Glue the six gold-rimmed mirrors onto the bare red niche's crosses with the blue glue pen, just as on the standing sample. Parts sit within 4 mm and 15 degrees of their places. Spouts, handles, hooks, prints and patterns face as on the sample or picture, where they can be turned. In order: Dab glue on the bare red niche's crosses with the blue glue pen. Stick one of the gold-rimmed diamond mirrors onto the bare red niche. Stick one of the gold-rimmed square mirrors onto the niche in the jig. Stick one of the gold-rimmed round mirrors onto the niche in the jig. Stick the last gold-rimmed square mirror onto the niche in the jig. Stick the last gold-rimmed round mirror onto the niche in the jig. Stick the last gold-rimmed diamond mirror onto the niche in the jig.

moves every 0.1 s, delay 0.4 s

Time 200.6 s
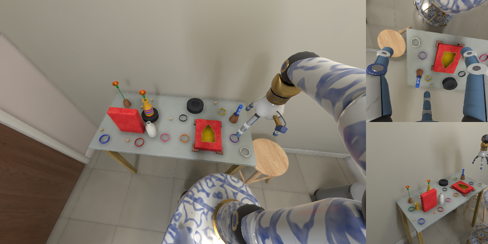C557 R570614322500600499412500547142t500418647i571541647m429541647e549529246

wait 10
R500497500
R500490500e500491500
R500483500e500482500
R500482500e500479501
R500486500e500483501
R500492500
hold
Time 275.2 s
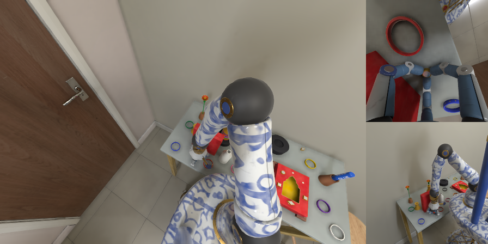C557 R520693315503600505400503499015t500483632i513508631m487507632e531551295

R500459491499500500500
R504453487497501500500
R508451486497501500500
R515451487497501500500
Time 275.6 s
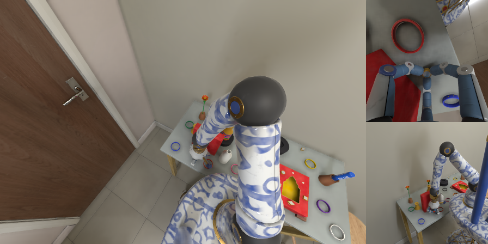C557 R520686314503600506400503499016t500484632i514508632m487508632e537546290

R521453489496501500500
R528456491496502501500t500501500i497498498m502498499
R534460493497503501500
R540466493497503501500
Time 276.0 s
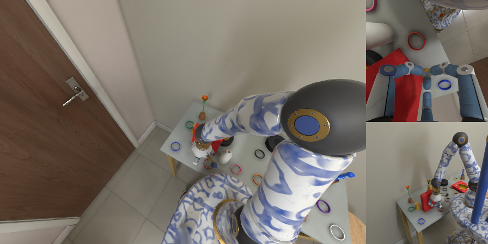C557 R524664309503600503400503500016t500484632i514508632m487508632e549534270

R544473493498504501500
R550480493499505501500
R552488492499506500500
R554497493499507500500
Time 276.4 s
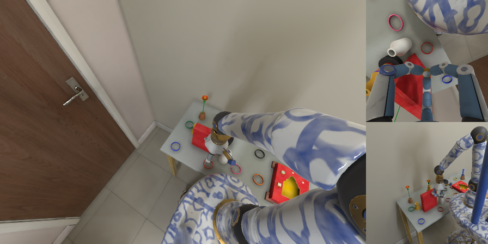C557 R541645305502600499400502504016t500483632i514507632m487507632e544529246

R555503494500507499500
R554507495500507499500
R554511496500508499500
R553514496501508498500
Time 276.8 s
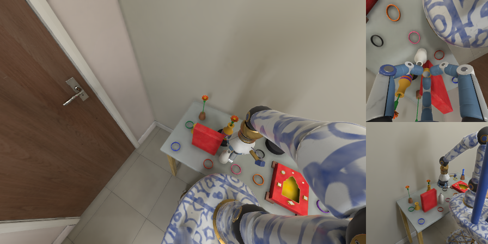C557 R560641302500600498401500512016t500483632i514507632m487507632e543529241

R553515496501508498500
R553515495501508498500
R553516495501508498500
R553517493500509498500
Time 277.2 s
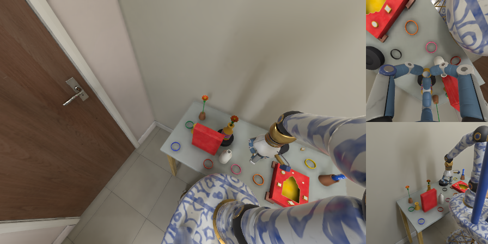C557 R583646301500600499403500523016t500483632i514507632m487507632e552529248

R553518493500509498500
R552519492501508498500
R551520491501508498500
R550521489501508498500
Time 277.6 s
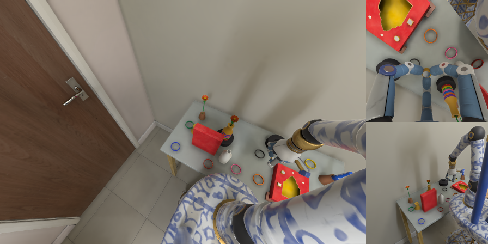C557 R609654298500600499407501537016t500483632i514507632m487507632e567533256

R549521487501508498500
R547523482501509497500
R542524477502509497500
R534524474502507497500
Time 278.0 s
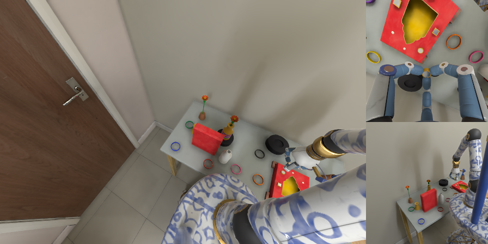C557 R628661295501600501411501546016t500483632i514507632m487507632e582539261

R524523474501506498500
R514520482500504498500
R506515491
R502508497
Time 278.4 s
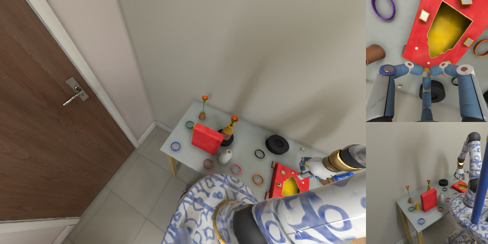C557 R646671286504600503418502557016t500483632i514507632m487507632e596547260

R500502499
hold
hold
R500506499
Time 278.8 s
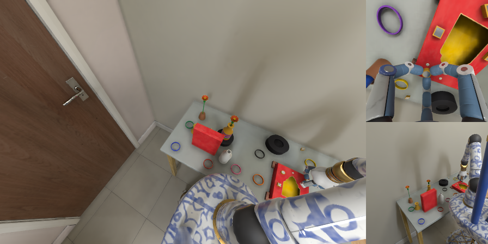C557 R650678281505600503420503560016t500483632i514507632m487507632e601550259

R501511499
R501511500
R501508500
R500505500
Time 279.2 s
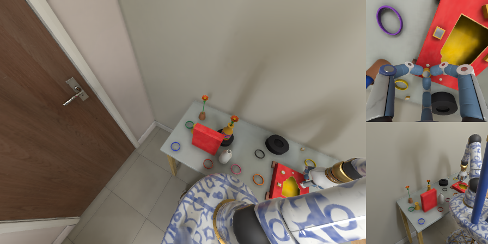C557 R650680281506600503420503560016t500483632i514507632m487507632e601551259

R500503500
hold
hold
Ri498499499m502499499
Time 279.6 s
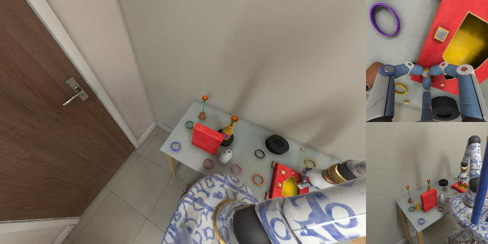C557 R650683281506600503420503560016t500483632i514507632m487507632e604553260

Rt500501500i499500500m501500500
Rt500499500i501500500m499500500
Rt500498500i501501500m499501500
Rt500498500i502501500m498501500
Rt500497500i503501500m498501500
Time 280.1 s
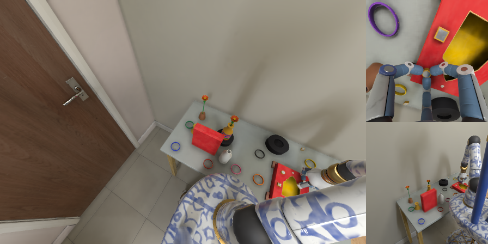C557 R650683281506600503420503560016t500483632i513507631m486507632e604553260

Rt500496500i505503500m495503500
Ri506504501
Ri505504501
Ri504503502
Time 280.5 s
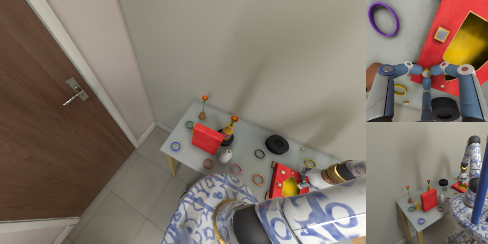C557 R650683281506600503420503560019t500481633i515508631m485508633e604553260

R500499500i503503502m499501500
R500493500i503502502
R499486500500501500500m500501500e491492500
R500476503501504500500i499499500e486487500
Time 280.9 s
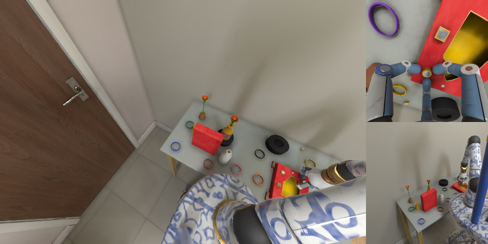C557 R650683281506600503420503560029t500477633i520511631m480510633e604553260

R503469507501508501500
R509470515501515502500i498499499
R515477524502522503500
R521487532503528504500
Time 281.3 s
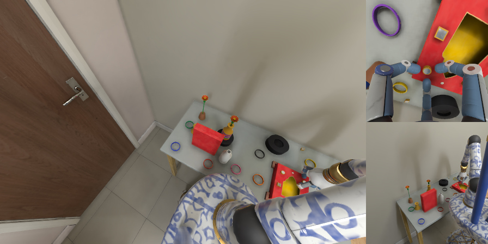C557 R650679281506600503421503561032t500477633i522513633m480511633e600550260

R524495536503533504500
R525502538503534504500
R525508538504534504500
R526512538504535504500
